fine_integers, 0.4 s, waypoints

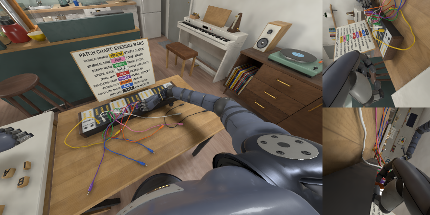R 592 -74 63, 61 70 -36, -75 66 0, 0, tips 16 37 105, 18 57 108, 7 46 62, -10 43 55, -22 42 51. L 503 441 177, 70 12 -70, -18 98 -1, 10, tips 17 -29 107, 17 -65 107, 6 -43 74, -10 -40 66, -21 -40 59. Base. Camera 117 -28 605, 58 -24 -78, -38 -93 0
59232,-7446,6301,-8202,18101,5653,0,1648,3657,10516,1842,5679,10802,658,4563,6211,-999,4300,5533,-2183,4171,5075,50333,44054,17653,-2143,23399,821,1020,1699,-2908,10660,1748,-6522,10746,614,-4336,7407,-1027,-4008,6591,-2127,-3957,5912,0,0,0

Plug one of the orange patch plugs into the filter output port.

59148,-7320,6307,-8236,18169,5597,390,1676,3274,10657,1845,5967,10813,659,4567,6204,-1022,4347,5565,-2144,4171,5089,50561,43998,17568,-2140,23425,831,1051,1706,-2905,10661,1729,-6480,10728,607,-4352,7435,-1033,-3998,6583,-2125,-3961,5842,4,-1,3
